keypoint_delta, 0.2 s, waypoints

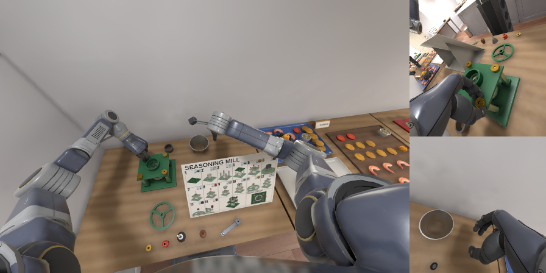R 56 538 430, 0 100 0, 20 0 98, 32, tips 15 23 124, 24 70 125, 6 70 126, -10 40 66, -21 39 59. L -326 626 352, 0 100 0, -88 0 48, 18, tips 16 -29 124, 24 -62 126, 6 -63 126, -10 -42 56, -22 -42 51. Base. Camera 761, 0 79 62, 100 0 0

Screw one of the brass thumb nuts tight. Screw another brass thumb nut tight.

R500500500502500504500500495t499500500i500500500m500500500r500500500l500500500 L501499501496500501504499497t500502500i499497500m500498500r500501500l501501501 B499501500
